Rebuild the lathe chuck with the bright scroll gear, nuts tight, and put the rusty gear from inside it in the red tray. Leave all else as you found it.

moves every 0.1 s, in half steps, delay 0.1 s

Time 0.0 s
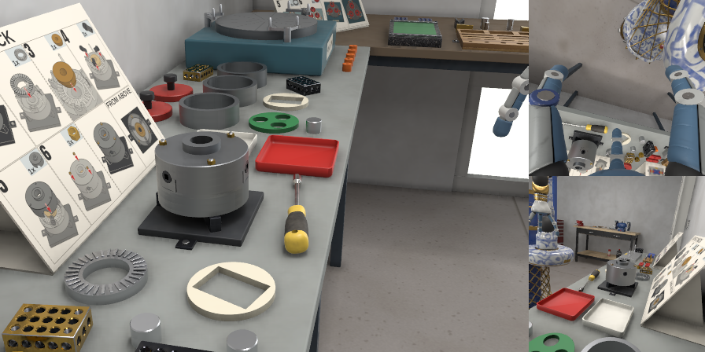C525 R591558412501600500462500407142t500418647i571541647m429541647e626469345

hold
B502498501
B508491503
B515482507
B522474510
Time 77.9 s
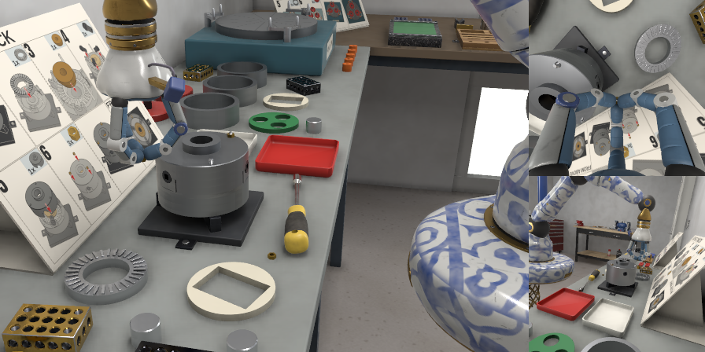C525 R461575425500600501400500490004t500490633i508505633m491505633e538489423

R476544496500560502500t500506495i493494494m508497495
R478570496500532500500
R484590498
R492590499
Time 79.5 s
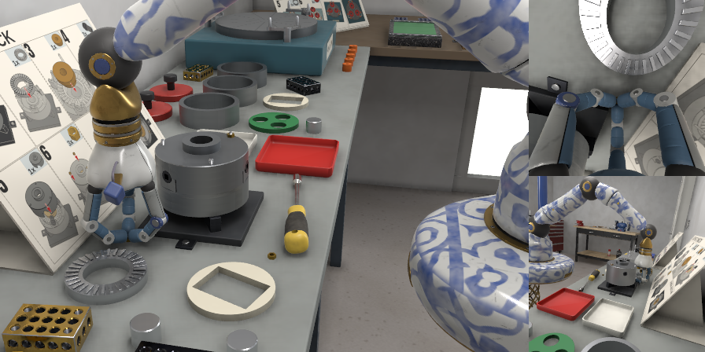C525 R455604424500600501407500537004t500490633i509505633m491506633e526503421

hold
hold
hold
hold
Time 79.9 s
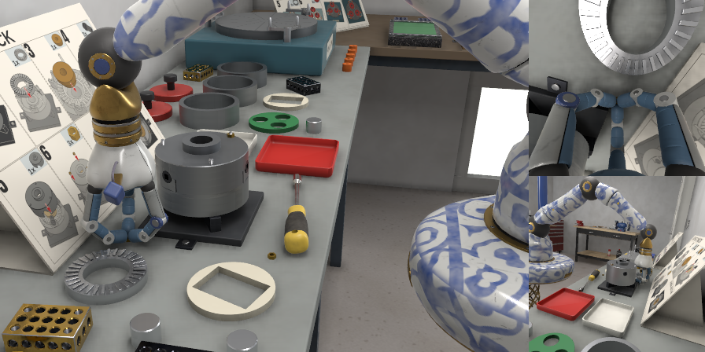C525 R455604424500600501407500537004t500490633i509505633m491506633e526503421

Ri493495495m507498496
Rt500502498i497498498m503499498
R500500502500502500500t500499500i499500500m499500500
Ri501501500m499501500
Rt500498500i502501500m498501500
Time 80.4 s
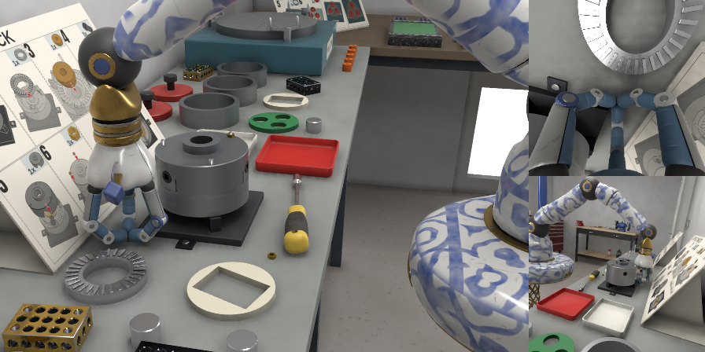C525 R455604424500600501407500538005t500490633i508505633m491506633e526503421

Rt500496500i504502500m496502500
Rt500493500i507504500m494503500
hold
Rm497501499
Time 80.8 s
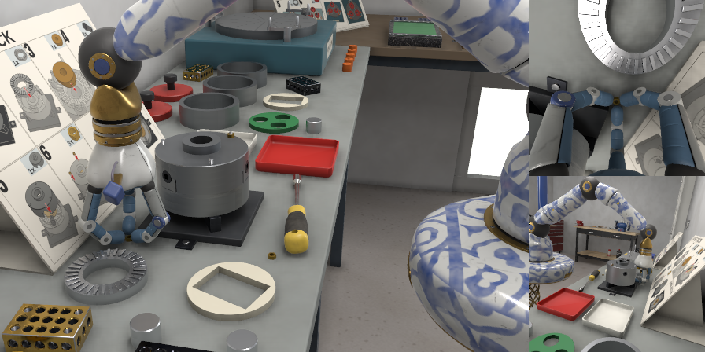C525 R455604424500600501408500538016t500484633i513508632m487508633e526503421

Ri501501500
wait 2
R500498500
R500494500
R500482500t500501499
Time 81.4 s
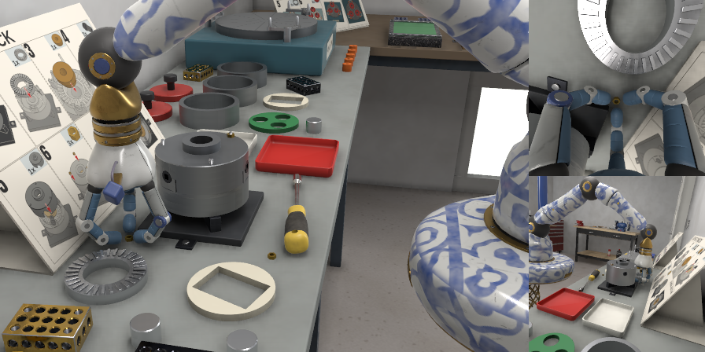C525 R455604424500600501408500538020t500482633i516509633m485509632e526503421

R500454500t500503498i497498498m503498498
R500424500t500501500i499499500m501499500
R500404500t500502499i498499499m502499499
R502396502t500500501i500500501m500500501
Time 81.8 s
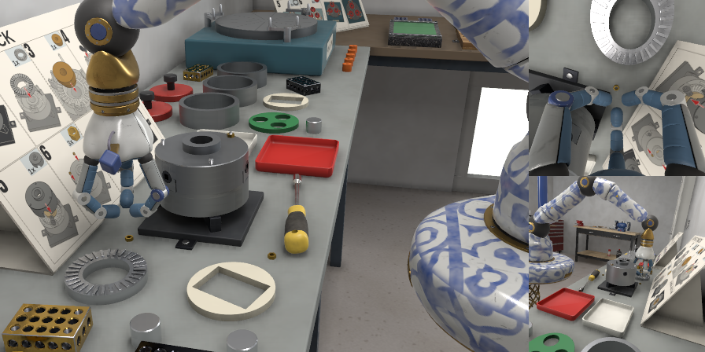C525 R455592424500600501408499538017t500484632i514508632m486508632e529499420

R513404511
R522418522500510500500
R527444525498550498500
R528466523498588498500
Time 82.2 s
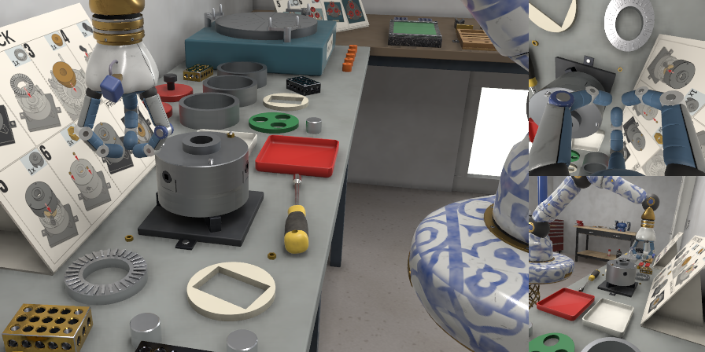C525 R458572427499600500411499546017t500484633i514508633m486508632e536491421

R528480523500604498500
R533484529500608498500
R535490533500608500500
R540494536500606500500
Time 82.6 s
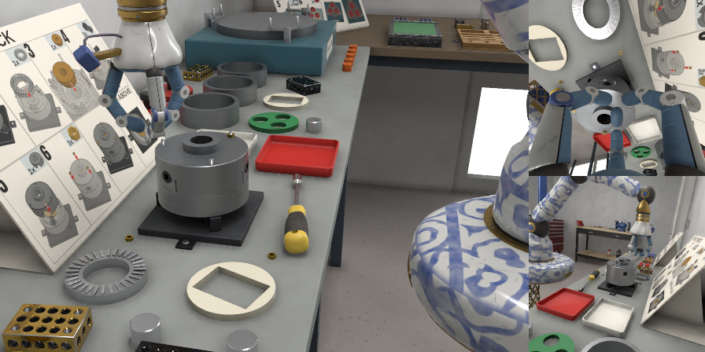C525 R465568433500600500471500596017t500484633i514508633m486508632e542486419

R542496536500606500500
R542498538500608498500
R542498536500608498500
R542498536500606500500
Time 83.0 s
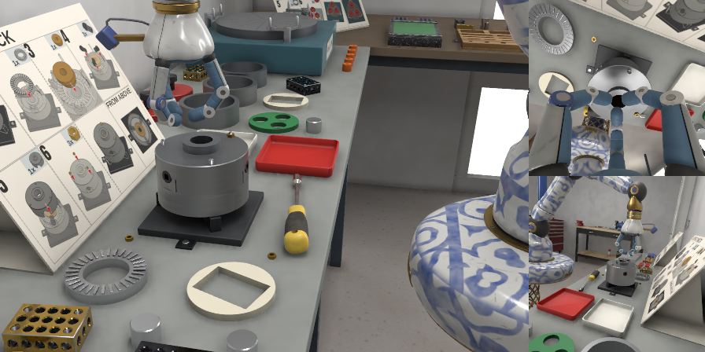C525 R475567441500600500551500586017t500484633i514508633m486508632e548482417

R539500532500606500500
R535502529500608500500
R529504527500608498500
R526508523500600498500
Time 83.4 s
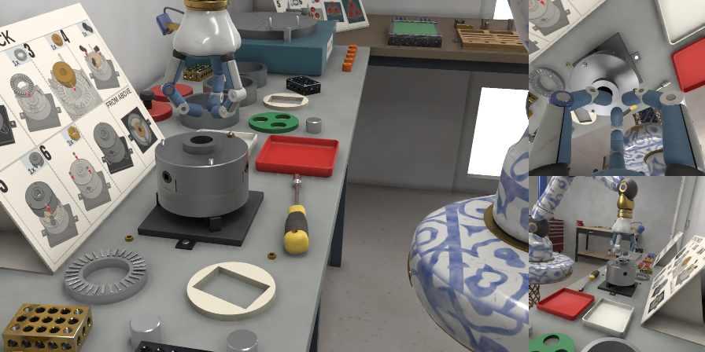C525 R483568448500600500598500521017t500484633i514508633m486508632e552479416

R529522525500564500500
R529534525500526500500
R520532516
R507524505
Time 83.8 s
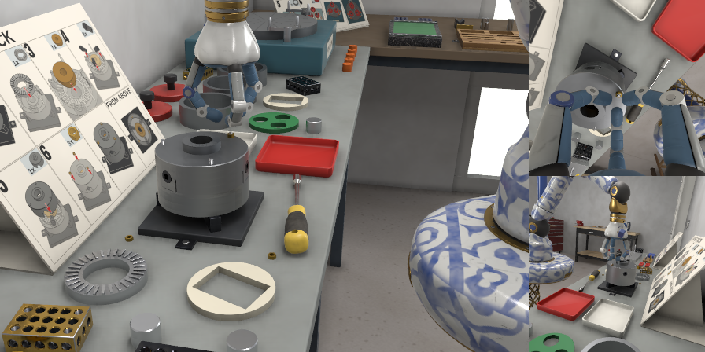C525 R489573453500600499598500480017t500484633i514508633m486508632e553479415

R500518500
R500514500
hold
hold
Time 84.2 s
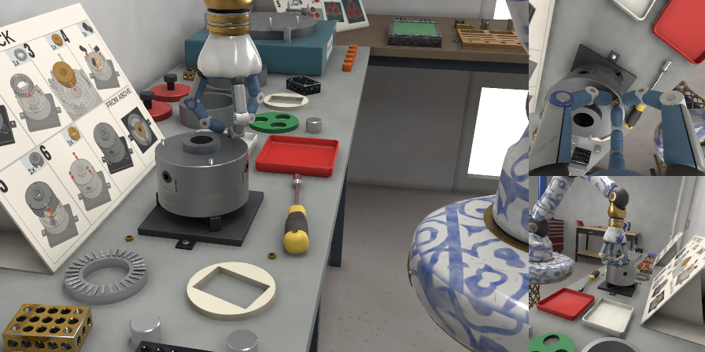C525 R489577453500600499598500481017t500484633i514508633m486508632e551480415

R500500498
hold
R500500500
R500502502
R500504500
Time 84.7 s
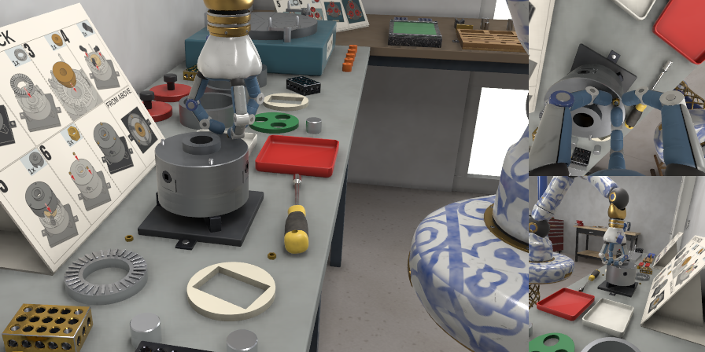C525 R489577453500600499598500481017t500484633i514508633m486508632e551480415

R500506500
R500506500
R500506500
R500508500
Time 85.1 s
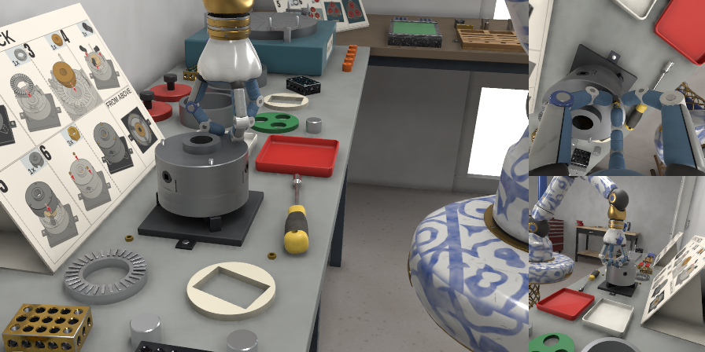C525 R489578453500600499598500481016t500484633i514508633m486508632e551480415

R500500500m499500501
Rt500499501
hold
hold
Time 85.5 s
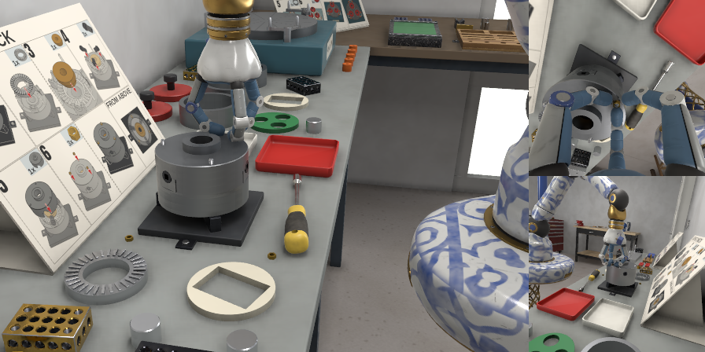C525 R489578453500600499598500481016t500484632i514508633m486508632e551480415

Rm499501501
Rt500499500
hold
R502496502495494507500
R502490502487484513500t500499501
R502492504485462516500t500500501
R500498502491442515500t500501500
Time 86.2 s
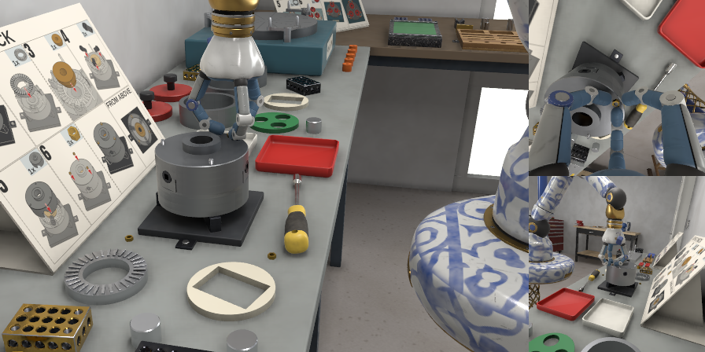C525 R489577453495600495599504487018t500483633i514508633m485509633e553479417

R500500502497440512500
R502500500499450510500m500500499
R502502500499472508500
R500504502t500502500i498499500m502498500
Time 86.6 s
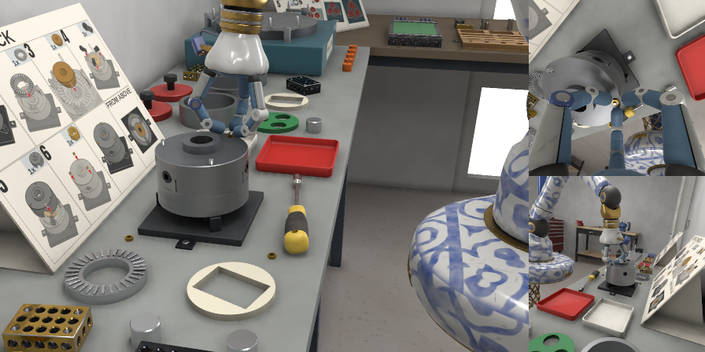C525 R489577453490599487595514528017t500484633i514508633m485509633e556478422

Rt500505500i496497500m504498500
R500500500500500500500t500505500i496497500m504498500
Rt500505500i496497500m505498500
Rt500505500i495498500m504497500
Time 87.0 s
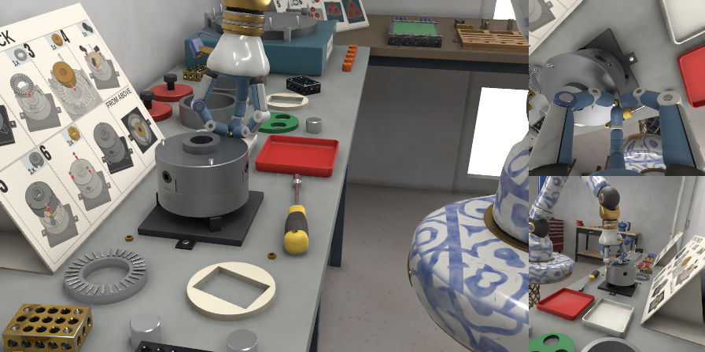C525 R489578453488598486594515531010t500488633i511506633m488507633e556478422

Rt500500499i495498500m500499500
Ri495498500
Rt500503498i499499499m503498498
Rt500507497i497498496m506496496
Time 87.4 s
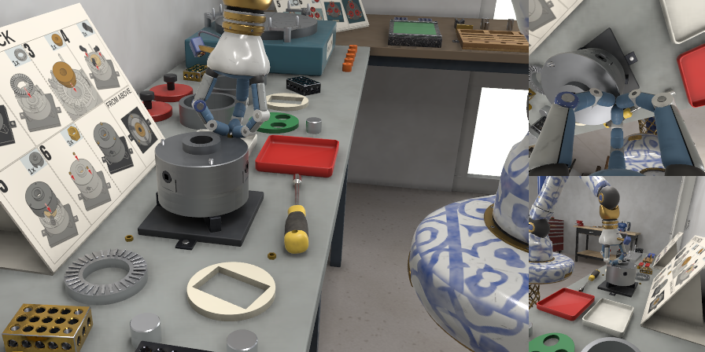C525 R489578453488598486594516531005t500488633i505503633m489507633e556478422

Rt500509496i495497494m509495494
R500502500500494500500t500509495i493496494m510494493
R500502500505456506500m510493492
R500502500511414511500
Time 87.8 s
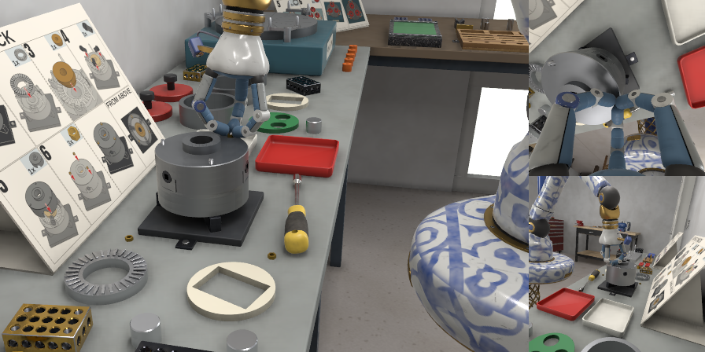C525 R489577453488598486591516538004t500489634i506504632m489507633e556478423

R502502500513394513500
R502502502514388515500
R504502502514386515500
R504502502516386515500
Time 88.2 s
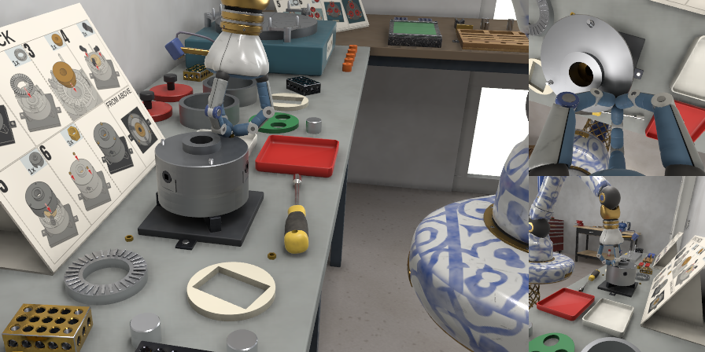C525 R489577453488598486524516596004t500489634i506503632m490507633e558477426

R504504504516388515500
R504504504514388515500t500509493i492496493m509494494
R505504506514386515500
R505504506514386515500
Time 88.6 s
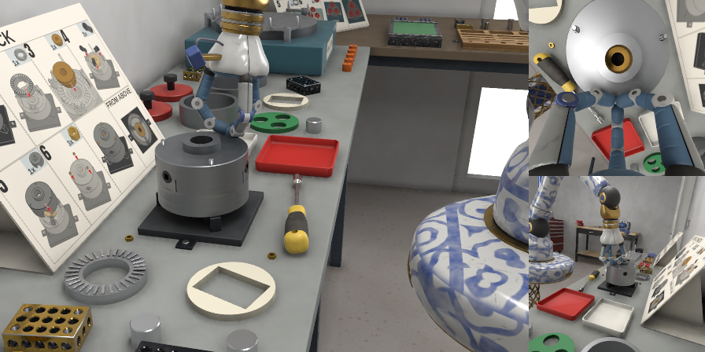C525 R489577452488598487450506587004t500489634i507503633m491506632e559477428

R505504506514388515500
R503504506514388515500
R503504508516388515500t500509495m506494495
R501504508516388515500
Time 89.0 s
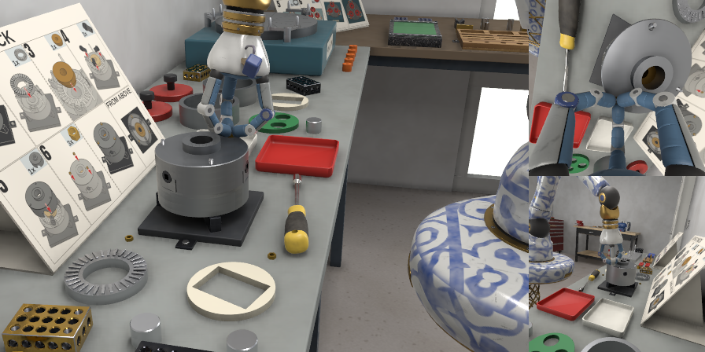C525 R489577452488598487402491519005t500489633i509504633m492507632e561477431

R501504506514388515500
R499504506514388515500t500507496i488494491
R499504506514386517500
R499504506514388517500
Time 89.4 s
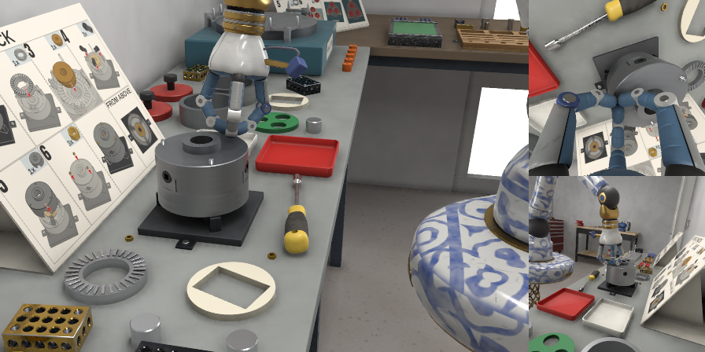C525 R489577453488598486424482438005t500491633i509506634m492507633e562477434

R498504504516388517500
R498504504516388517500
R498504504516388515500t501506496i488493490m507495494
R498504504516388515500
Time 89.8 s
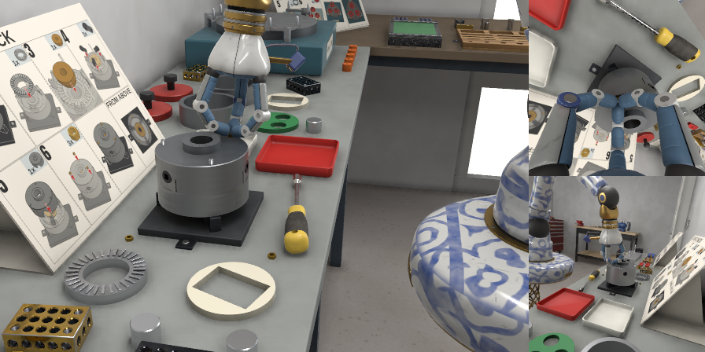C525 R489577453488598486500486401005t500491633i508506633m491507633e564477438

R498502502514386515500
R498502502514392515500e503504514
R498502502509430511500t501505497m509496493
hold
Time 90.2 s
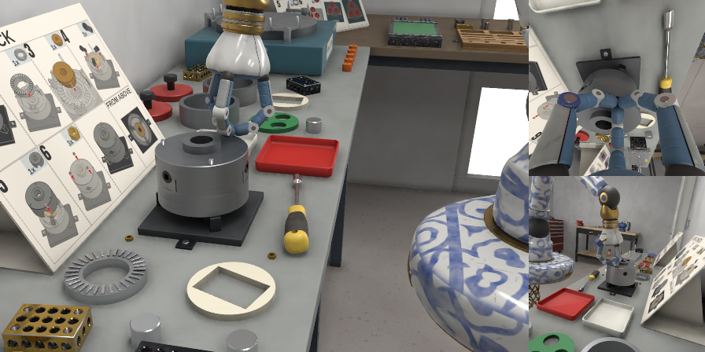C525 R489577453489598487572499430005t500491633i508506632m490507633e565478441

hold
R500502502500500500500
Rt501504498i492493493m508497495
R500502500500506500500t500501499i497497498m503499498
R500500498498518498500t500499500i501500500m499500500
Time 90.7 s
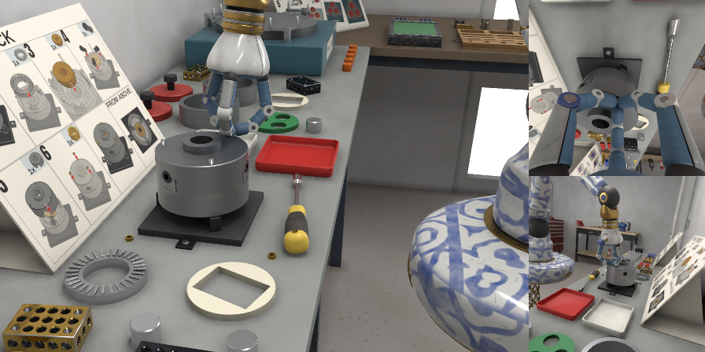C525 R489577453489598487575500434005t500491633i508506632m490507633e565478442

R500500498493554493500i501501500m499501500
R500498500489590487500t500498500i502502500m498501500
R500498500486606485500t500497500i502502500m497502500
R500498500486610485500t500494500i504502500m496502500
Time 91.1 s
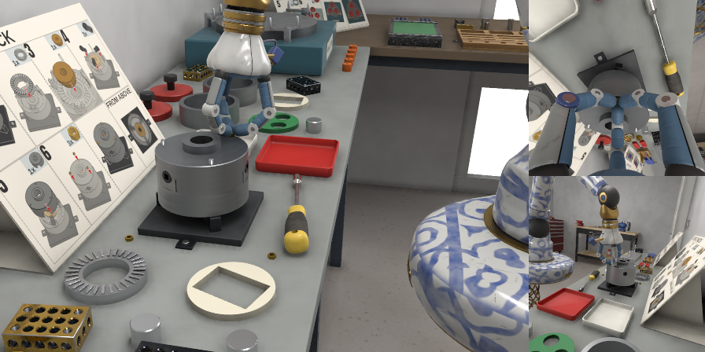C525 R489577453488598487534491406008t500490633i509507632m489508633e564478440

R500500500486610485500i503501500m498500500
R500500500486608485500i503500500
R500500500486610485500
R500500500486610485500m500499499
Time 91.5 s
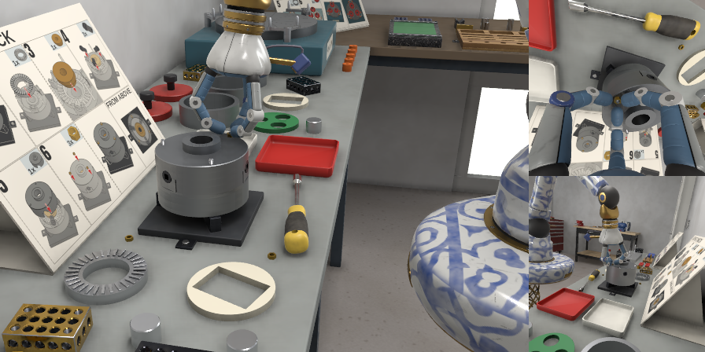C525 R489577453488598487451483414015t500484633i513508632m486508633e563477436

R500500500486610485500
R500500500486610485500
R500500500486608485500
R502500500486608485500
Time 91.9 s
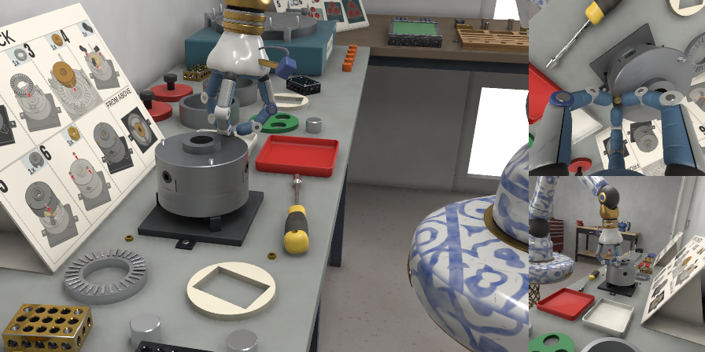C525 R489577453488598487403486483015t500484633i513508632m486507632e562477433

R500500500486610485500
R500500500486610485500
R500500500486610485500
R500500500487610487500
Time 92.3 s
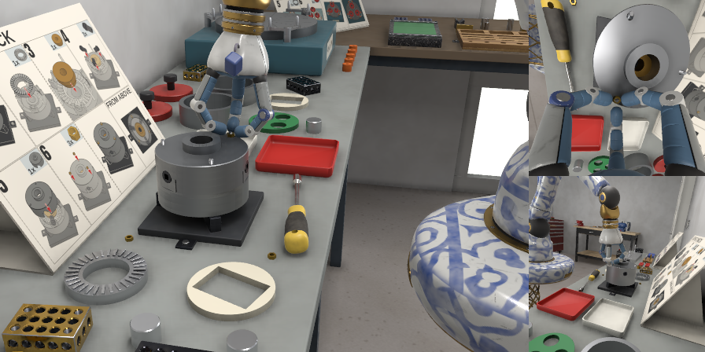C525 R489577453489599487422499563015t500484633i513508632m486507632e560477430

R500500500487610487500
R500498502486610485500
R500498502486610485500
R500500500487608487500
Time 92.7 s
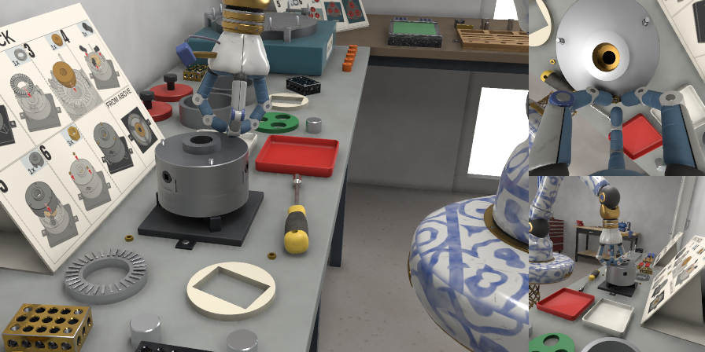C525 R489577453489599487507514599015t500484633i513508632m486507632e558477426

R500500498487608487500
R500500500486610485500t500502500i498499500m502499500
R500500500486610485500t500505500i496497500m504498500
R502502500489604487500t500505500m504498500
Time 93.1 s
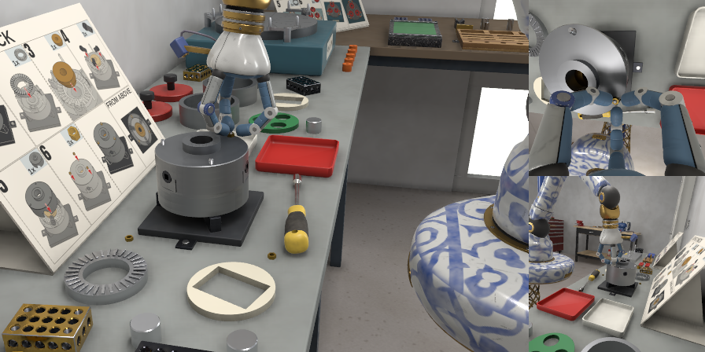C525 R489577453489598486572517567013t500485633i513508632m487507632e557477424

R500504500493568491500t500505500i496497500m504498500
R500502500498520496500t500500499i496498500m504498500
R500502502505462506500i496498500m500500501
R500502502511412511500t500499500i496498500
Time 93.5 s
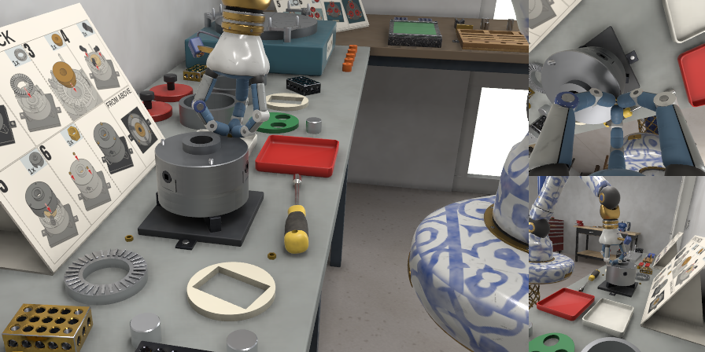C525 R489577452489598486592515537005t500488633i508504633m490505633e556478422

R500502500515390513500t500502499i499499499m502500499
R500502498513386513500t500505498i497498497m505498497
R502500498513386513500t500507496i495496495m508496495
R502500500514388515500t500507496i493496494m507495495
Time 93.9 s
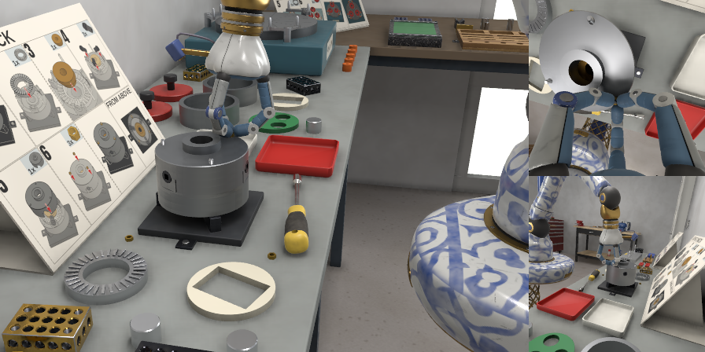C525 R489577453489599487534515593006t500488633i508504633m491506633e557477425

R502502500514388515500m506494495
R502502502513388513500i491496493
R502502502513388513500
R502502502513388513500
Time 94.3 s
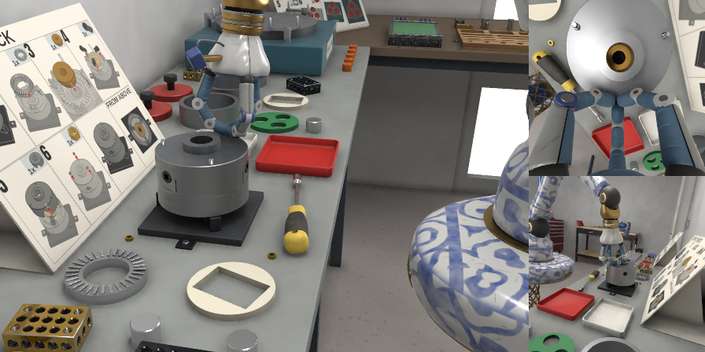C525 R489577453489599488450505587005t500488632i509504633m492506632e559477428

R502502502513388513500
R502502502513388513500
R502502502513388513500
R502502502513388511500
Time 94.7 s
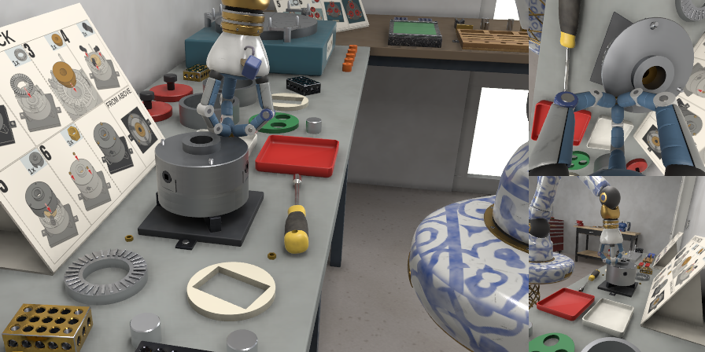C525 R489577452489599489402491518005t500489632i509505633m492506632e561477431

R502502502513388511500
R502502502511388513500
R502502504511388513500t500504498m505494495
R500502504513388513500
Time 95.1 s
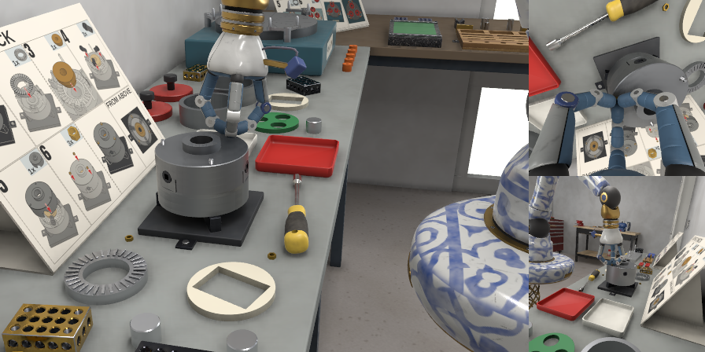C525 R489577452489599488431484429005t500490632i508505633m492506633e562477435

R500502502513388513500
R500502502513388513500
R500502504513388513500
R500502504511388513500
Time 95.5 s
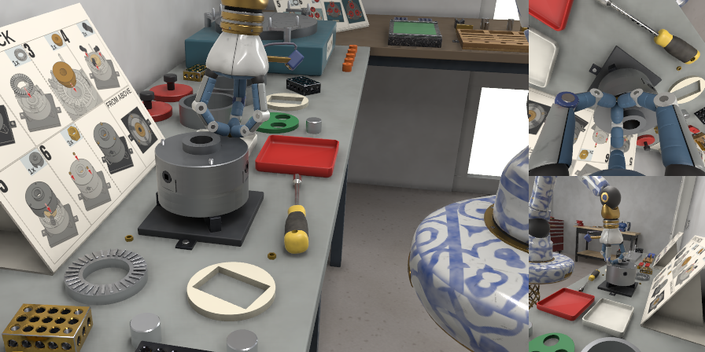C525 R489577452490599489500489401005t500490632i508505633m491505633e563477437

R500502502511388513500
R498502502511392513500
R498502502509430507500
R498502502504476504500
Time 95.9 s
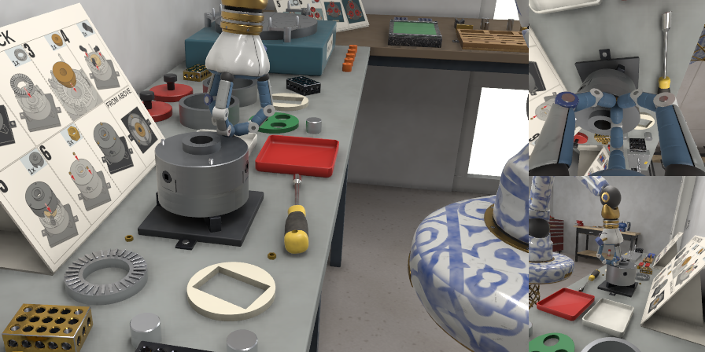C525 R490577453491599489572499431005t500489632i508505632m490505633e564478441

R498502502500496502500m508495494
hold
hold
R498502500500508498500t500503498i494495495m506496495
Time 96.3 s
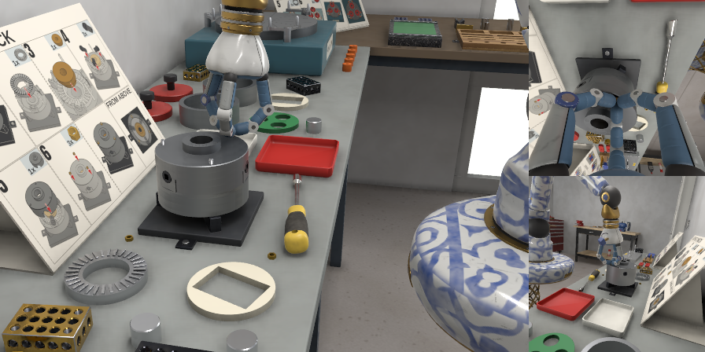C525 R490577453490599489576500435005t500489632i508505632m490505633e565478441

R498500502498522498500t500501499i497498498m502498498
R498498502493558495500t500499500i500501500m499500500
R500498502491594489500i501501500m499501500
R498498500489610487500t500497500i502501500m498501500
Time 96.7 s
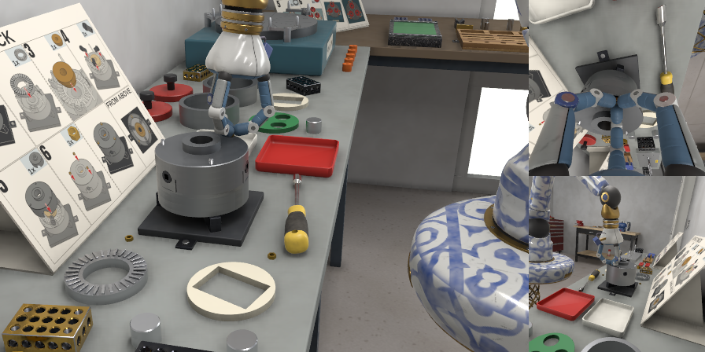C525 R490577453490599489552495414006t500489632i508506633m490506633e564478440

R500498500489612487500t500497500i503501500m498501500
R500500500489610487500t500497500i503502500m497502500
R500500500489610487500t500498500i503502500m498501500
R500500500489610487500
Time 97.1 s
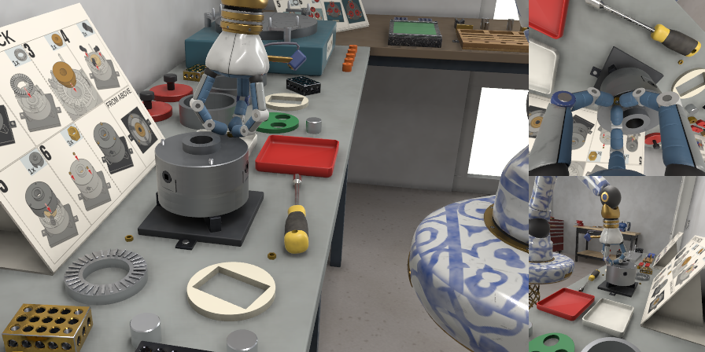C525 R489577453490599489469486406012t500486632i511507633m487507633e563477437

R500498500489610487500i502500500
R500500500489610489500
R500500502489610489500
R500500500489612487500
